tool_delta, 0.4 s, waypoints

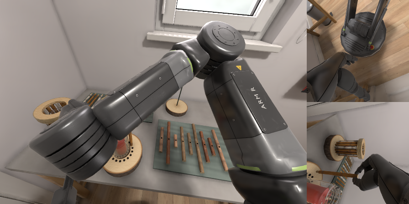R -170 279 222, 11 70 70, -98 -5 19, 0, tips 15 36 124, 16 57 126, 7 45 64, -10 42 56, -22 41 51. L -297 633 -64, -48 88 -4, -88 -48 2, 96, tips 15 12 123, 21 -106 124, 4 -106 125, -13 -107 122, -28 -104 102. Base. Head -24 32. Camera 1271, 5 65 76, 100 -7 0

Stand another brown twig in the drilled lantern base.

R505500497498500499499t502512496i502488496m500500500r500500500l500500500 L500500500 B500500500
